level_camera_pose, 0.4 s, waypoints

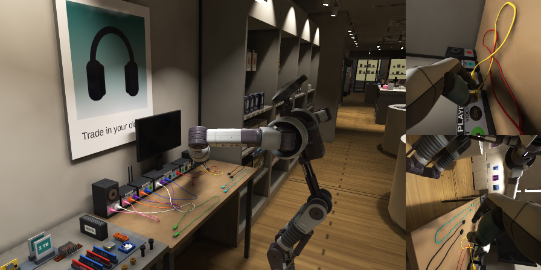R 423 696 2186, -75 66 -8, 0 -11 -99, 16, tips 21 33 153, 23 84 155, 9 54 92. L -72 775 2128, -63 65 42, -43 16 -89, 0, tips 18 -43 154, 31 -71 157, 9 -56 79. Base. Camera 835, 0 24 97, 100 -1 0
R606674796425566492500489401016t500500500i500500500m500500500 L482694782437565542457516411000t500500500i500500500m500500500 B500500500

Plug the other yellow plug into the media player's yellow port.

R605674797425566492500488401016 L482694782437565542456515411000t503476492i498525490 B500499500
